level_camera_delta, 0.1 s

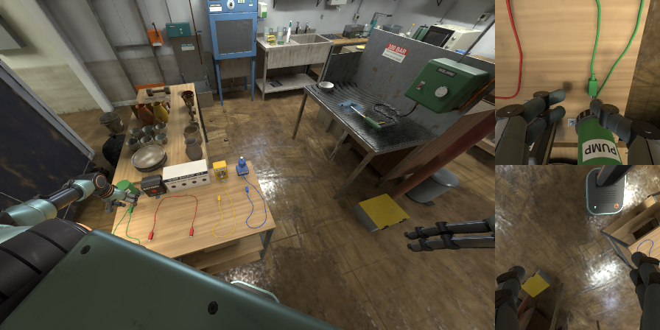R 392 335 69, 0 100 0, -95 0 31, 126, tips 0 -75 146, 12 74 147, -12 74 147. L -585 743 373, -2 99 14, -98 1 -21, 29, tips 0 24 146, 12 -22 146, -12 -22 146. Base. Camera 824, 0 77 64, 100 0 0

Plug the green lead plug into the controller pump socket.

R500500500 L479519498500500501501t500500500i500500500m500500500 B500500500
